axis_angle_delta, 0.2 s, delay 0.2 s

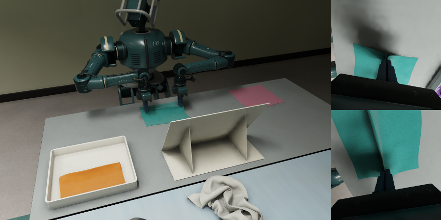R 345 -56 43, 0 0 -100, 100 6 0, 2. L 335 144 42, 0 0 -100, 100 5 0, 2. Base. Camera 1579 -233 807, -83 19 -53, 24 97 -2

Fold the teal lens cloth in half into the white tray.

right position: -0.1 -0.1 4.0; rotation: 0.05 -1.00 -0.01 1.1; gripper: 0.0
left position: -0.1 0.1 4.0; rotation: -0.03 -1.00 -0.03 1.6; gripper: 0.0
base: 0.0 0.0 0.0
